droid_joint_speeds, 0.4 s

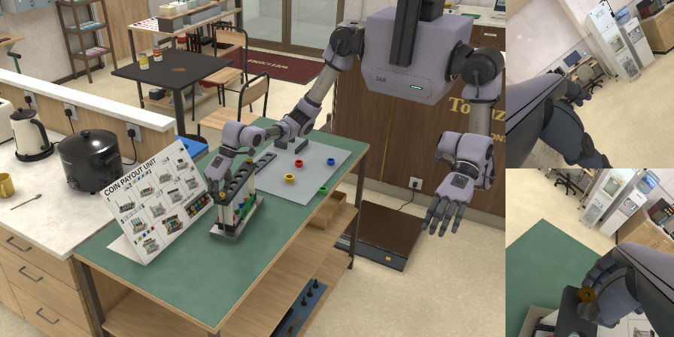R joints 13 20 95 20 -71 3, 547 -392 204, -1 0 -100, 100 -1 -1, 20, tips 14 28 124, 22 65 126, 5 63 125, -11 40 59, -27 38 54. L joints 0 12 138 7 -80 11, 470 293 367, 33 -3 -94, -94 -3 -33, 96, tips 15 12 123, 26 -105 124, 5 -106 125, -16 -106 122, -40 -102 103. Torso joints 669. Base. Camera 1458 512 1116, -65 -54 -53, -63 78 -3

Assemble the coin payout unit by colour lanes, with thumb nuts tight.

[0.23, -0.54, -0.38, -1.56, -0.40, 1.83, 0.94, 0.000, 0.000, 0.000, 0.000, 0.000, 0.000, 0.000, 0.000, 0.000, 0.000, 0.003, -0.005, 0.000, 0.002, -0.003, 0.00, 0.00, 0.00, 0.00, 0.00, 0.00, 0.00, 0.000, 0.000, 0.000, 0.000, 0.000, 0.000, 0.000, 0.000, 0.000, 0.000, 0.000, 0.000, 0.000, 0.000, 0.000, 0.000, 0.000, 0.000, 0.000]
